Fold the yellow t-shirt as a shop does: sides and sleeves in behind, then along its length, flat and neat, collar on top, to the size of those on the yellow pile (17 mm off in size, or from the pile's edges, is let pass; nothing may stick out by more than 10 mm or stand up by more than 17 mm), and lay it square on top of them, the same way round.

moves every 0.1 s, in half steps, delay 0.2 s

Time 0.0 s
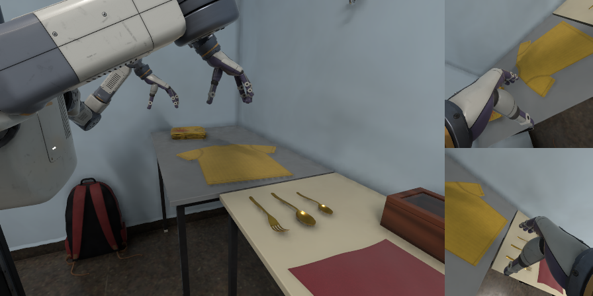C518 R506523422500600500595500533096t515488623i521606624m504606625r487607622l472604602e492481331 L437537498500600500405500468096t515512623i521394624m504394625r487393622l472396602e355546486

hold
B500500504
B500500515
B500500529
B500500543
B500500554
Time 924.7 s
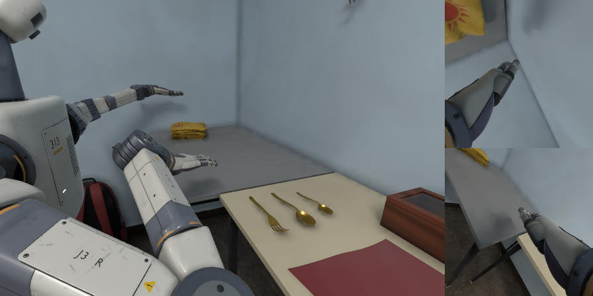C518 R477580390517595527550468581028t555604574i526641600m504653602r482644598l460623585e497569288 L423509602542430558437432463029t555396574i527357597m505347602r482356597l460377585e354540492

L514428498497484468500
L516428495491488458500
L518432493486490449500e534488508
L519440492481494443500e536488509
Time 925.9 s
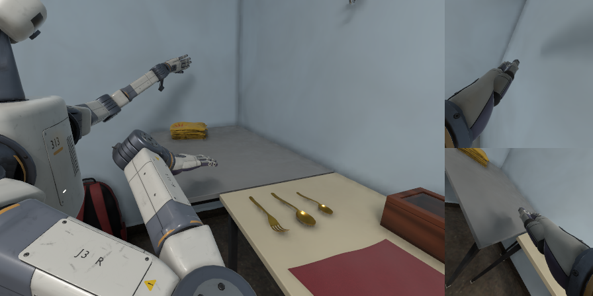C518 R477580390517595527550468581028t555604574i526641600m504653602r482644598l460623585e497569288 L429487601464463586408501461029t556396574i527357597m505347602r482356597l460377585e375540496

L514586491450498440500e537534498
L514594488448496443500e532536494
L510600483448496446500e529540495
L513602477449494449500e528540493
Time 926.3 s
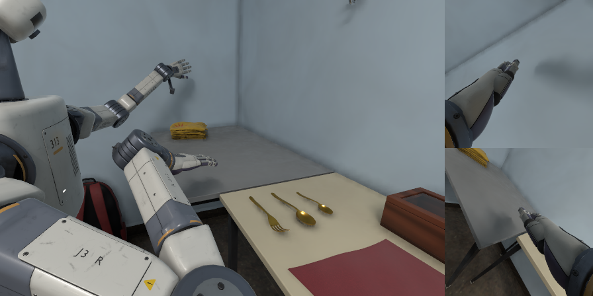C518 R477580390517595527550468581028t555604574i526641600m504653602r482644598l460623585e497569288 L431508600458522588417531453029t556396574i527357597m505347602r482356597l460377585e385548496

L512600474448492453500e526536492
L509598472449492459500e526534492
L507594468451492463500e520536490
L504588465454492465500e514534491
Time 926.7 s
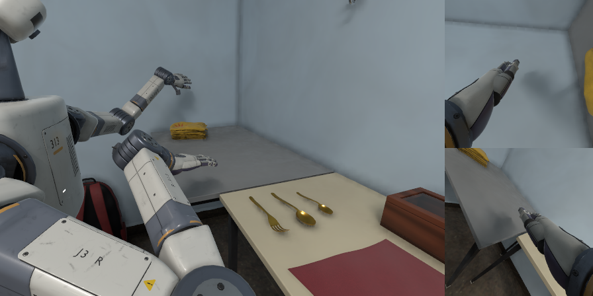C518 R477580390517595527550468581028t555604574i526641600m504653602r482644598l460623585e497569288 L434531594472567569433538436029t556396574i527357597m505347602r482356597l460377585e390557494

L501582466456490469500
L500574467459490474500
L500566467464492478500
L500556470467494480500
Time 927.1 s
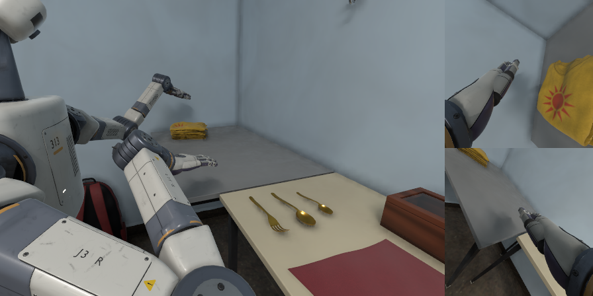C518 R477579390517595527550468581028t555604574i526641600m504653602r482644598l460623585e497569288 L435549587487589544445531422029t556396574i527357597m505347602r482356597l460377585e392562493

L498548473472494484500
L497538478477494487500
L496530482482494491500
L498522486486496492500
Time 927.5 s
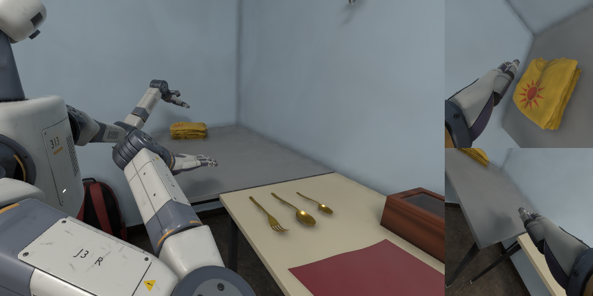C518 R477580390517595527550468581028t555604574i526641600m504653602r482644598l460623585e497569288 L436563579501598519454517413029t556396574i527357597m505347602r482356597l460377585e392568491

L499512492491498496500
hold
L500502500
hold
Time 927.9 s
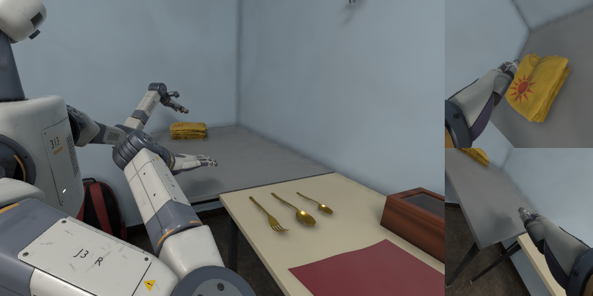C518 R477580390517595527550468581028t555604574i526641600m504653602r482644598l460623585e497569288 L435567576505599510457512411029t556396574i527357597m505347602r482356597l460377585e393570490

L500500500
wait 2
L511506506507488498500
L524514511511476496500
L530522513511472496500
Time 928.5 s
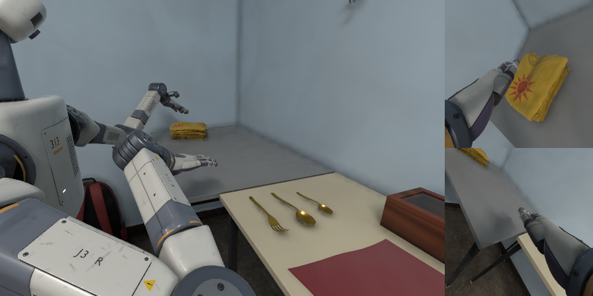C518 R477580390517595527550468581028t555604574i526641600m504653602r482644598l460623585e497569288 L435567576505599511458512410029t556396574i527357597m505347602r482356597l460377585e393571490

L528520516512472497500
L525520517512474497500
L522520517511476498500
L521522518511476498500
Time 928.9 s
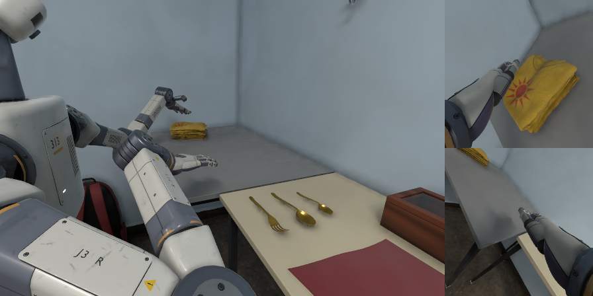C518 R477580390517595527550468581028t555604574i526641600m504653602r482644598l460623585e497569288 L441571580505598520477521405029t556396574i527357597m505347602r482356597l460377585e398574487

L521522516511478498500
L519522514510480500500
L516522515510482500500
L514524515510484500500
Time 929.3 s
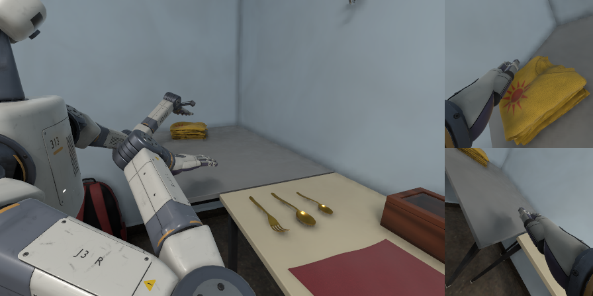C518 R477580390517595527550468581028t555604574i526641600m504653602r482644598l460623585e497569288 L446576583502596529494529404029t556396574i527357597m505347602r482356597l460377585e402576486

L512524514510486500500
L512524511509486502500
L509526512509486502500
L509528512509488502500
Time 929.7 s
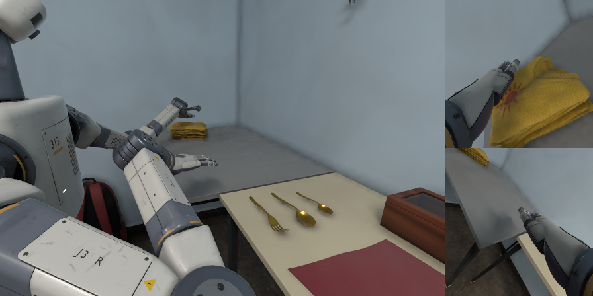C518 R477580390517595527550468581028t555604574i526641600m504653602r482644598l460623585e497569288 L449581587498594535505535407029t556396574i527357597m505347602r482356597l460377585e406576484

L507530510509490502500
L506528509507492500500
L504524505
L500518503503498500500
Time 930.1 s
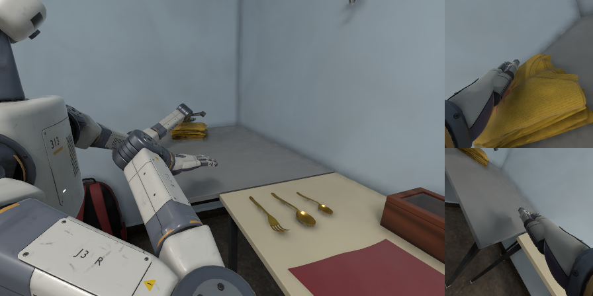C518 R477580390517595527550468581028t555604574i526641600m504653602r482644598l460623585e497569288 L450587589494591541513541410029t556396574i527357597m505347602r482356597l460377585e408577483

L499516502
L500516500502500501500
L500516500
L500516500
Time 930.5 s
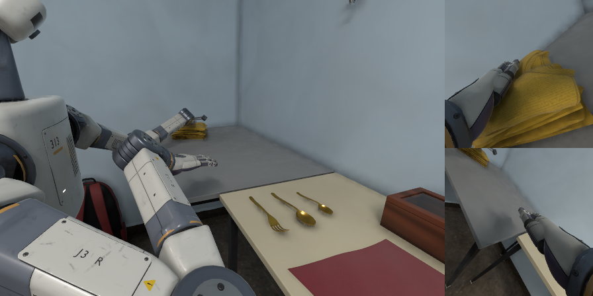C518 R477580390517595527550468581028t555604574i526641600m504653602r482644598l460623585e497569288 L450590590494590542514543411029t556396574i527357597m505347602r482356597l460377585e408578483

L500514500
L500512500
L502510501502500501500
L502510501
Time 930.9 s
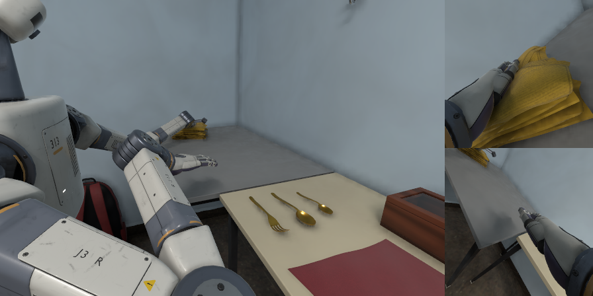C518 R477580390517595527550468581028t555604574i526641600m504653602r482644598l460623585e497569288 L450593590493590543514543411029t556396574i527357597m505347602r482356597l460377585e408579482

L500510500t500499500
hold
L500506500
Lt501500500r500500501
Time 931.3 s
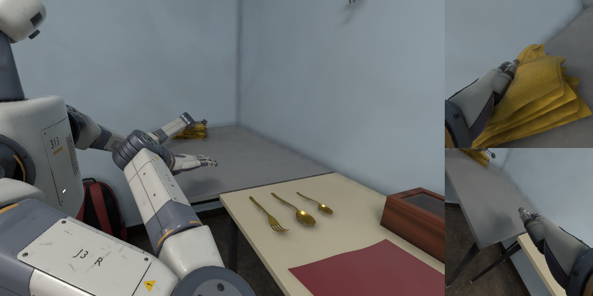C518 R477580390517595527550468581028t555604574i526641600m504653602r482644598l460623585e497569288 L450595590493590543514544411029t556396574i527357596m505346602r482356597l460377585e408580482

Lt501500500
Lr500500501
Lt499500501i500500501
Lt501501501
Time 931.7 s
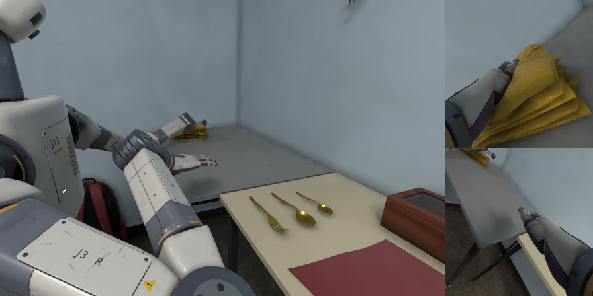C518 R477580390517595527550468581028t555604574i526641600m504653602r482644598l460623585e497569288 L450595590493590543514544411029t556396574i527357596m505346602r482355597l460377585e408580482

Lt501501501i500500501
Lt502501501
L499504502t501501501
hold
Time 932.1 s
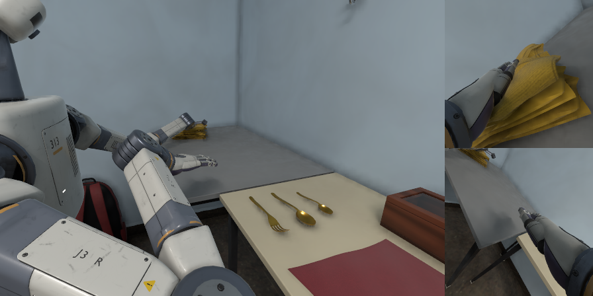C518 R477580390517595527550468581028t555604574i526641600m504653602r482644598l460623585e497569288 L450595590493590543514544411030t556396574i527356597m505346602r482355597l460377585e408580482

Lt501501500
Lt501500500r500501501
Lt499500500i500501500
Li500500499
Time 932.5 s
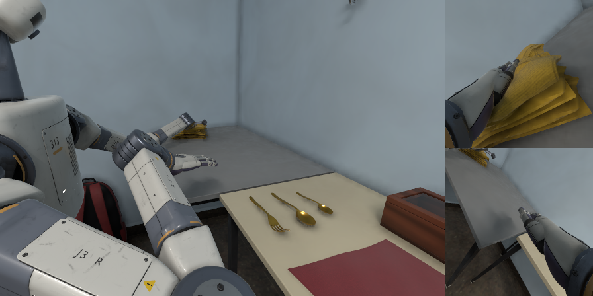C518 R477579390517595527550468581028t555604574i526641600m504653602r482644598l460623585e497569288 L450595590493590543514544411030t557397574i527356597m505346602r482355597l460377585e408580482

hold
hold
hold
Li500501501
Lr501501500
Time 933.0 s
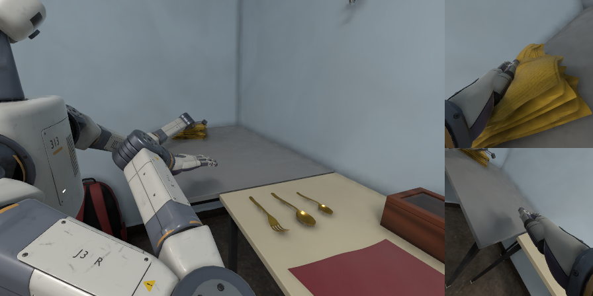C518 R477579390517595527550468581028t555604574i526641600m504653602r482644598l460623585e497569288 L450595590493590543514544411030t555396574i527356596m505346602r482355598l460377585e408580482

L500506500
L500508500
hold
hold
Lr499500500
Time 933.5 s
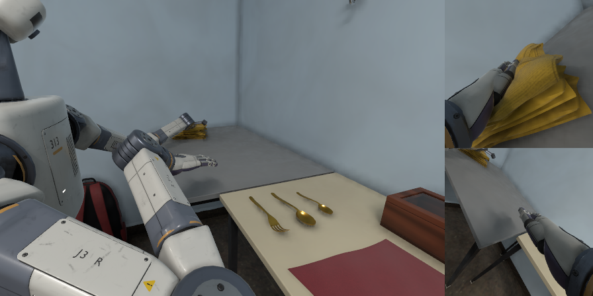C518 R477579390517595527550468581028t555604574i526641600m504653602r482644598l460623585e497569288 L450595590493590543514544411030t555396574i527357596m505346602r483356597l460377585e408580482

L499506502500498500500i500500501
Lr499500501
hold
L499504502497498500500m500501500
L498506503497496500500
L498506503500496500500
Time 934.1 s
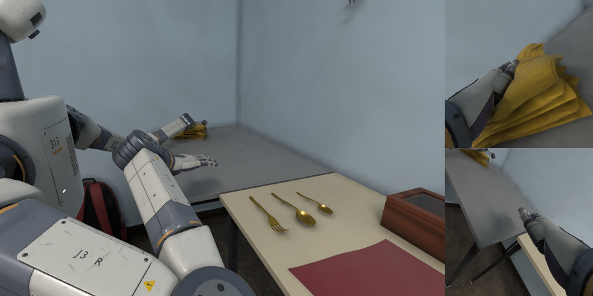C518 R477579390517595527550468581028t555604574i526641600m504653602r482644598l460623585e497569288 L450595590493590544515544411030t555396574i527356597m505346602r482355597l460377585e408580482

L500504503500496500500m499500499
L498504503499496502500
L498504503499496502500t499500500i500501500
L498506503500496500500m500500502
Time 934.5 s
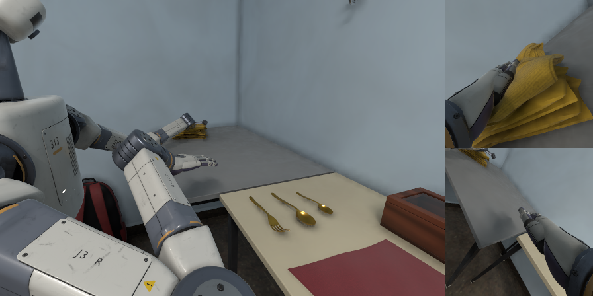C518 R477579390517595527550468581028t555604574i526641600m504653602r482644598l460623585e497569288 L450595591492590543517544412029t555396574i527356597m504347601r482355597l460377585e409579482

L498504503500496500500t498499500m500500501
Lt498499500
L499504502497496500500t497499500
Lm500501500
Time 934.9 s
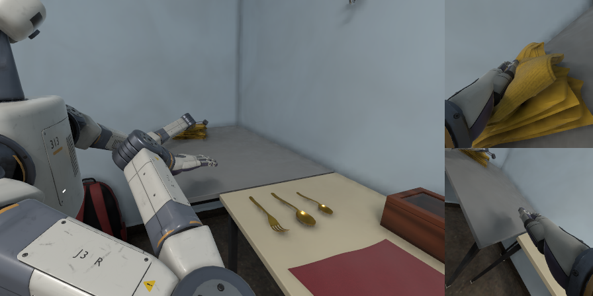C518 R477579390517595527550468581028t555604574i526641600m504653602r482644598l460623585e497569288 L450595591491590543519544412028t554396574i527357597m504348604r482355598l460377585e410578482

hold
Lm501500498
Lm500500498
Lm500495492
Lt499500500m500499496
Lm500495490
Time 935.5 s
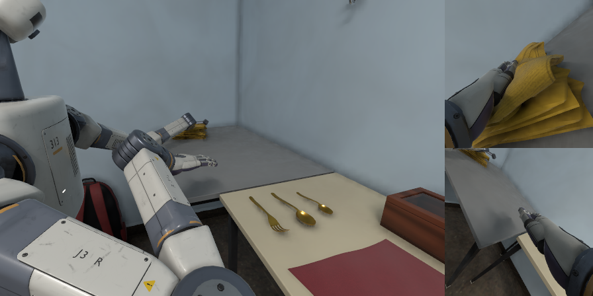C518 R477579390517595527550468581028t555604574i526641600m504653602r482644598l460623585e497569288 L450595591490590543520544412027t552395574i527357597m505350606r482355598l460377585e411577482

Lm500496491
Lt499499500m500497495
Lm500498499
Lt499500500i500500501m500502506r501500500
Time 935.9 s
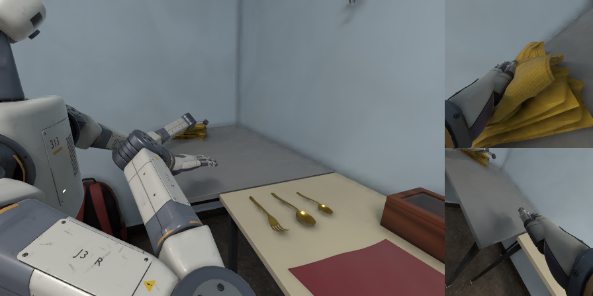C518 R477579390517595527550468581028t555604574i526641600m504653602r482644598l460623585e497569288 L450596591490590543520544412029t551395574i527357596m505345598r482355598l460377585e411577482

Lt500501500m500503506
Lt501501500
Lt500500501
L498504503500500500500t499499501
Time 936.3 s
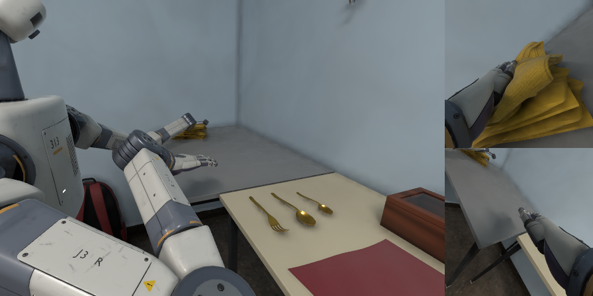C518 R477579390517595527550468581028t555604574i526641600m504653602r482644598l460623585e497569288 L450596591490590542520544412029t550395574i527356597m505346601r483355597l460377585e411577482

Lr500501500
Lt500501500i499500500
Lt498500500
Lt500501500r499500501
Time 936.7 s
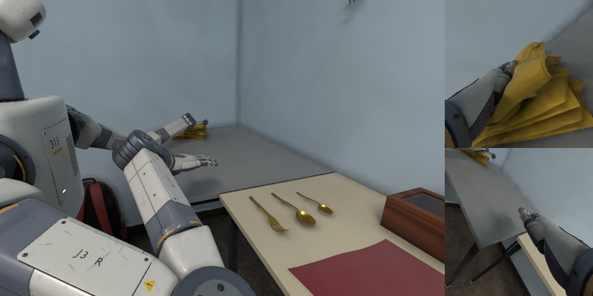C518 R477579390517595527550468581028t555604574i526641600m504653602r482644598l460623585e497569288 L450596591491590543520544412028t551394575i527356597m505347602r483355597l460377585e411577482

Lt503501500
Lt503501500
Lt501500500
Li500501501
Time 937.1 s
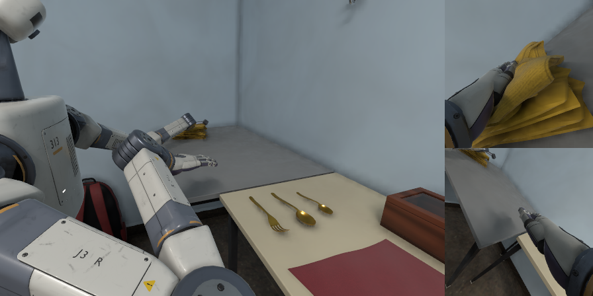C518 R477579390517595527550468581028t555604574i526641600m504653602r482644598l460623585e497569288 L450596591491590543520544412029t551395574i526356597m505347602r482355597l460377585e411577482

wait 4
Li501500500
Lr500501500
hold
Lr500501500
hold
hold
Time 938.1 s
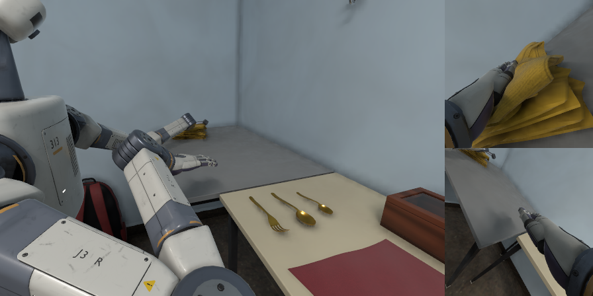C518 R477579390517595527550468581028t555604574i526641600m504653602r482644598l460623585e497569288 L449596591491590543520544412028t551395574i527357597m505347602r482356597l460377585e411577482

hold
Lr500500501
Lt501500499i499500500
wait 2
Li500501500
Lt500500501
hold
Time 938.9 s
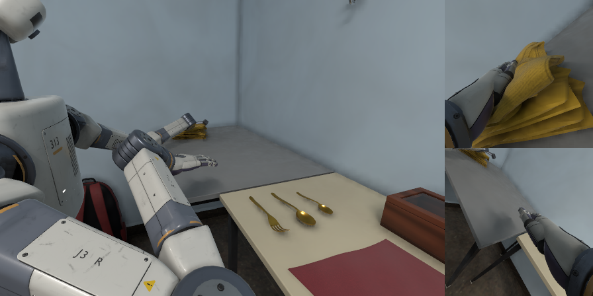C518 R477579390517595527550468581028t555604574i526641600m504653602r482644598l460623585e497569288 L449596591491590543520544412028t551395573i526356597m505347602r482355597l460377585e411577482

hold
Lt500501500i500500501
hold
Lt501501500
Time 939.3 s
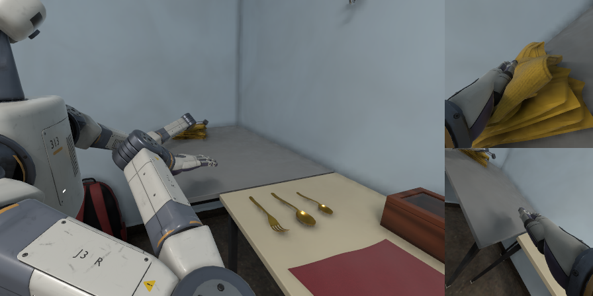C518 R477579390517595527550468581028t555604574i526641600m504653602r482644598l460623585e497569288 L450596591491590543520544412028t551395574i527357596m505347602r482355597l460377585e411577482

Lt500500501
Lt498499501
Lt498499500
Lt500501500
Lt501501500
